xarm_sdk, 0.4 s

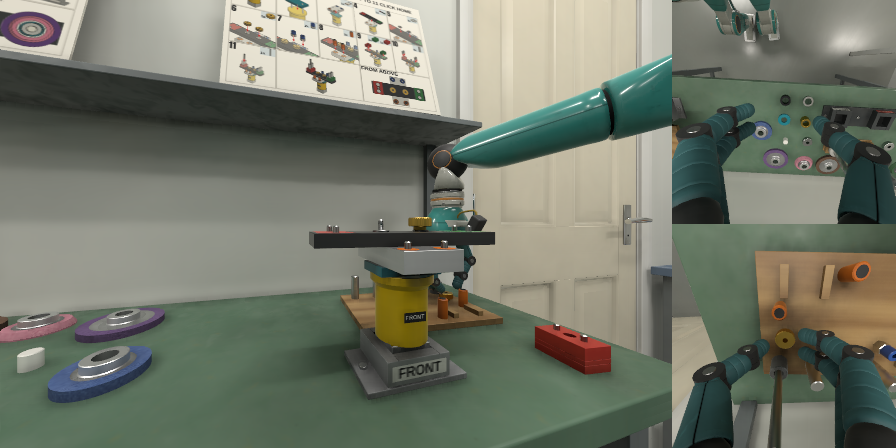R 535 -370 44, 0 0 -100, 5 100 0, 31, tips 0 -25 145, 12 23 146, -12 23 146. L 320 210 233, 0 -1 -100, 4 100 -1, 64, tips 0 41 145, 12 -40 147, -12 -40 147. Base. Head -18 0. Camera 185 -28 159, 95 -31 0, -31 -95 0
right.set_servo_cartesian([535.3, -370.5, 43.5, -180.0, 0.2, 177.2])
right.set_gripper_position(210)
right.move_thumb(0.0, -24.8, 145.2)
right.move_index(11.5, 23.5, 146.4)
right.move_middle(-11.5, 23.3, 146.2)
left.set_servo_cartesian([320.0, 210.1, 233.5, -179.4, 0.2, 177.6])
left.set_gripper_position(431)
left.move_thumb(0.0, 41.1, 145.2)
left.move_index(11.5, -39.9, 146.5)
left.move_middle(-11.5, -39.9, 146.6)
base.move(0.0, 0.0, 0.0)
head.move(-18.0, 0.1)

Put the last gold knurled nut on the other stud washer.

right.set_servo_cartesian([535.6, -370.2, 28.0, -180.0, 0.2, 177.2])
right.move_thumb(0.0, -24.9, 145.1)
right.move_index(11.5, 23.3, 146.4)
right.move_middle(-11.5, 23.9, 146.3)
left.set_servo_cartesian([320.1, 210.1, 233.4, -179.4, 0.2, 177.6])
left.move_thumb(0.0, 40.9, 145.2)
left.move_index(11.5, -39.4, 146.5)
left.move_middle(-11.5, -39.3, 146.6)
base.move(-0.2, 0.1, 0.0)
head.move(-17.9, 0.1)
